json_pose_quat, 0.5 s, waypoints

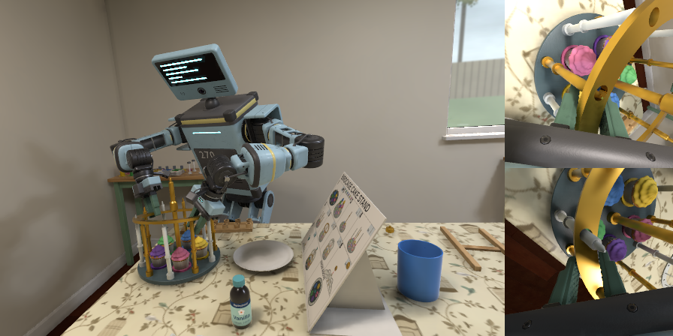R 518 52 155, 11 37 -92, -1 93 37, 26. L 537 265 151, 14 -52 -85, -21 -85 48, 23. Base. Camera 1071 851 470, -82 -55 -19, -54 84 -6
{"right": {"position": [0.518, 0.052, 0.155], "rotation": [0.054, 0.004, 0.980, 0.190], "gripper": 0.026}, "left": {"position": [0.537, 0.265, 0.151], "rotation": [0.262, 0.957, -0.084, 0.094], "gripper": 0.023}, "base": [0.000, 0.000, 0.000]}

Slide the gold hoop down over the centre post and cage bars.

{"right": {"position": [0.519, 0.050, 0.160], "rotation": [0.031, 0.006, 0.983, 0.183], "gripper": 0.000}, "left": {"position": [0.538, 0.268, 0.151], "rotation": [0.265, 0.958, -0.080, 0.076], "gripper": 0.000}}
